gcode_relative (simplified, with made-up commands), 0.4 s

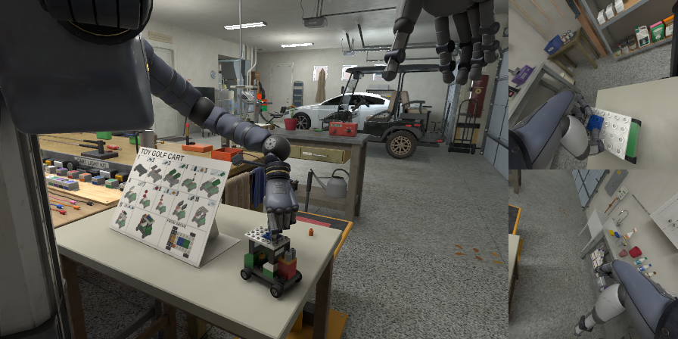R 442 -316 485, 0 0 -100, 100 0 0, 96, tips 15 -12 123, 21 106 124, 4 106 125, -13 107 122, -28 104 102. L 389 -13 122, -1 0 -100, 36 93 0, 16, tips 17 -25 107, 17 -68 107, 6 -45 63, -10 -43 56, -22 -42 51. Base. Camera 83 -595 458, 39 89 -25, 92 -40 1

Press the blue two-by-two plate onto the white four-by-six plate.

T2 G91 G1 X-0.7 Y-0.2 Z-2.5 A0.0 B0.0 C0.0 S1.0
T2 M100 (thumb) -0.1 -2.0 -0.5
T2 M100 (index) 0.4 1.0 -0.6
T2 M100 (little) -0.4 0.0 -1.1
